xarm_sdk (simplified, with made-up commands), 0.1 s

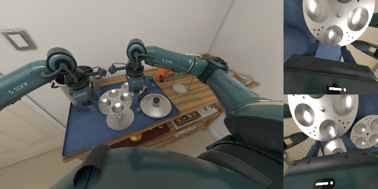R 419 -107 155, 0 13 -99, 100 -3 0, 70. L 423 56 153, 0 -13 -99, -100 2 0, 70. Base. Camera 105 -30 480, 66 -26 -70, -37 -93 0
right.set_servo_cartesian([419.0, -107.4, 154.8, -180.0, -7.5, 88.1])
right.set_gripper_position(543)
left.set_servo_cartesian([423.3, 56.5, 152.9, -179.8, -7.4, -91.0])
left.set_gripper_position(544)
base.move(0.0, 0.0, 0.0)

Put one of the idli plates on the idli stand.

right.set_servo_cartesian([418.1, -100.6, 155.9, -180.3, -8.7, 88.7])
right.set_gripper_position(538)
left.set_servo_cartesian([422.1, 49.7, 154.0, -179.9, -8.7, -91.0])
left.set_gripper_position(539)
base.move(-0.1, 0.0, 0.0)
